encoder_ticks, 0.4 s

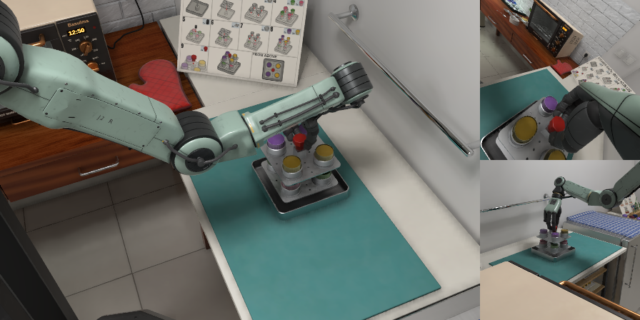R joints -14 37 65 38 -109 -95, 601 242 978, 0 0 -100, -49 87 0, 29, tips 19 30 149, 32 78 151, 8 77 151, -13 49 79. Torso joints 763. Camera 385 -658 1866, 5 69 -72, 99 -13 -6
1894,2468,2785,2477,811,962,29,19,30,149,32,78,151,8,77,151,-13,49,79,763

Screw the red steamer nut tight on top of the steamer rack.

1897,2458,2803,2478,816,985,13,21,52,143,30,71,148,8,73,147,-13,49,75,763
